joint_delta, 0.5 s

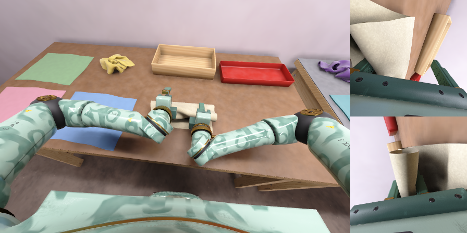R joints 73 24 -112 118 29 -132 67, 495 -86 43, 96 -8 -27, -27 2 -96, 24. L joints 72 26 -94 124 42 -117 41, 497 55 64, 83 -5 -56, 56 -3 83, 110. Torso joints 258. Base. Camera 170 4 479, 54 3 -84, 6 -100 0

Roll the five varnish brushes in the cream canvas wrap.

R500500501500500499501497 L533494585452758525420501 B500500500
